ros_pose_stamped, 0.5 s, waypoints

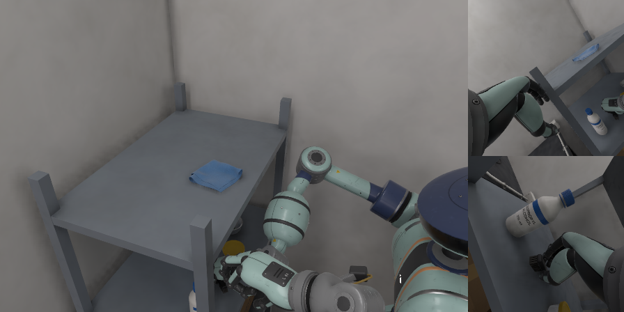R 578 16 45, 37 -33 -87, 87 44 21, 13, tips 14 34 124, 24 60 125, 6 63 124, -10 43 56. L 414 273 388, 45 -12 -88, -85 23 -47, 53, tips 15 -13 125, 24 -80 125, 6 -81 125, -10 -40 66. Camera 284 659 911, 31 -79 -52, -93 -37 0
right_pose: {position: {x: 0.5783, y: 0.0157, z: 0.0452}, orientation: {x: 0.527, y: 0.811, z: -0.037, w: 0.252}}
right_gripper: {position: 0.0128}
right_thumb: {thumb_x: 0.0138, thumb_y: 0.0336, thumb_z: 0.1239}
right_index: {index_x: 0.0235, index_y: 0.0595, index_z: 0.1254}
right_middle: {middle_x: 0.0060, middle_y: 0.0632, middle_z: 0.1243}
right_ring: {ring_x: -0.0102, ring_y: 0.0432, ring_z: 0.0556}
left_pose: {position: {x: 0.4140, y: 0.2727, z: 0.3880}, orientation: {x: -0.592, y: 0.769, z: -0.191, w: 0.147}}
left_gripper: {position: 0.0528}
left_thumb: {thumb_x: 0.0149, thumb_y: -0.0130, thumb_z: 0.1247}
left_index: {index_x: 0.0240, index_y: -0.0804, index_z: 0.1253}
left_middle: {middle_x: 0.0059, middle_y: -0.0811, middle_z: 0.1251}
left_ring: {ring_x: -0.0103, ring_y: -0.0401, ring_z: 0.0658}

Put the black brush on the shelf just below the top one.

right_pose: {position: {x: 0.5789, y: 0.0154, z: 0.0344}, orientation: {x: 0.527, y: 0.810, z: -0.036, w: 0.253}}
right_gripper: {position: 0.0000}
right_thumb: {thumb_x: 0.0168, thumb_y: 0.0506, thumb_z: 0.1189}
right_index: {index_x: 0.0214, index_y: 0.0472, index_z: 0.1207}
right_middle: {middle_x: 0.0064, middle_y: 0.0568, middle_z: 0.1217}
right_ring: {ring_x: -0.0102, ring_y: 0.0433, ring_z: 0.0555}
left_pose: {position: {x: 0.4139, y: 0.2723, z: 0.3882}, orientation: {x: -0.594, y: 0.769, z: -0.185, w: 0.144}}
left_gripper: {position: 0.0531}
left_thumb: {thumb_x: 0.0151, thumb_y: -0.0127, thumb_z: 0.1247}
left_middle: {middle_x: 0.0059, middle_y: -0.0811, middle_z: 0.1250}
left_ring: {ring_x: -0.0103, ring_y: -0.0404, ring_z: 0.0654}
